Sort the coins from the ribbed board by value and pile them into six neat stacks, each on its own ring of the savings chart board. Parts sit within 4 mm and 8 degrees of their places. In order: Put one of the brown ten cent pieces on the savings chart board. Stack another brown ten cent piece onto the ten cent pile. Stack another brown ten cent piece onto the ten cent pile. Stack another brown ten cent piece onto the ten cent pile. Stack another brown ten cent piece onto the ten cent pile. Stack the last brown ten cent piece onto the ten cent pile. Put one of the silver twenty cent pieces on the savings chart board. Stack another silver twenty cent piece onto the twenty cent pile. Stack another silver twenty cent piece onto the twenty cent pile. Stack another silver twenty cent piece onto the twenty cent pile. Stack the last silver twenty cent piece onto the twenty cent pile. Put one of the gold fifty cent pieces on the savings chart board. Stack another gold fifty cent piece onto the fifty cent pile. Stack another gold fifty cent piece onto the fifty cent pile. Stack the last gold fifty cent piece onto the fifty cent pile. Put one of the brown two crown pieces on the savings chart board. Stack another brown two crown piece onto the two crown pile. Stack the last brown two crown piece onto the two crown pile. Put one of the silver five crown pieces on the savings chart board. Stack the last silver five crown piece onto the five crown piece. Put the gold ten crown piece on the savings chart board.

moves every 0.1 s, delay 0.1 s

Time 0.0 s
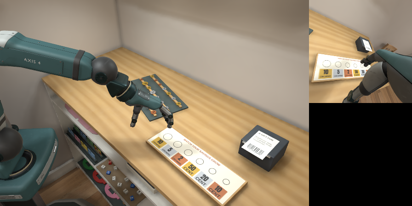C537 R491630391500600500600500501096t515488623i521606624m504606625e376559386

hold
Rm500498500
Ri498500500m500481499
Ri496500500m500456485
Ri495500500m501445462
Rm502460457
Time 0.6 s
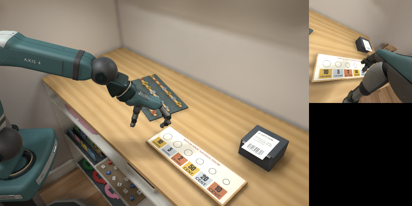C537 R491630391500600500600500501085t515488623i518605624m504571617e376559386

Ri498500500m502483470
hold
Rm500499493
Rm500500495
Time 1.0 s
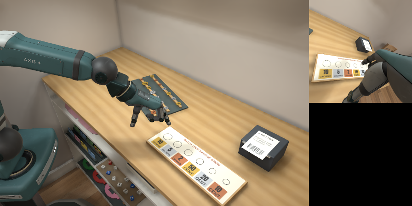C537 R491630391500600500600500501072t515488623i516605624m506544579e376559386

R500497500
R500491500e500491500
R500482500e500482500
R500476500e500478500
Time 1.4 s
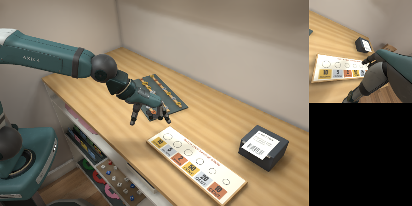C537 R491627391500600500600500501072t515488623i516605624m506544575e376558386

R500474500e499479500
R500476500e499479500
R500480500e500479500
R500486500e501479500
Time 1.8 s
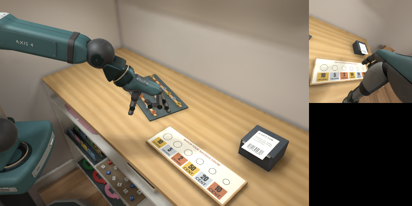C537 R491617391500600500600500501072t515488623i516605624m506544575e376548386

R500493500e502486500
hold
hold
hold
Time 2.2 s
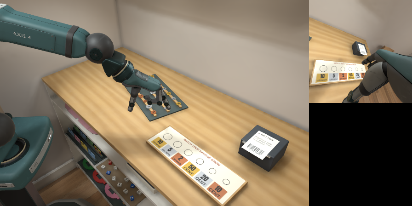C537 R491614391500600500600500501072t515488623i516605624m506544575e376542386

hold
R501501504500499500500t500504501i500496501
R503503510500498500500t500512501i500489501
R505507519500496500500t500512501i500487501
R507511529500494500500t500511499i500487495
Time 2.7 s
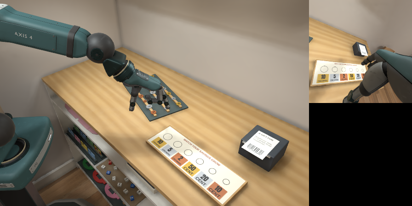C537 R492615393500600500600500503064t515493624i516600625m506544575e377543386

R507517539500491500500t500510493i500487487
R507522546500490500500t500512486i500488483
R505524549500490500500t501511484i501490488
R502525550501490500500t501512489i501490495
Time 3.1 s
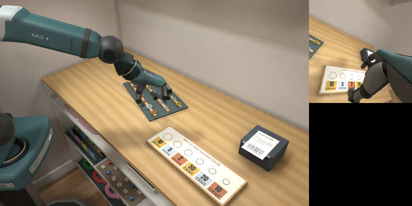C537 R495622408500600499599500515038t516509618i516580613m506544574e383544388

R499526551501490499500t501512494i501490499
R497527550501490499500t501510498i501495500
R495527549501491500500t501509499i501495500
R493527549501491500500t499500500i500499499
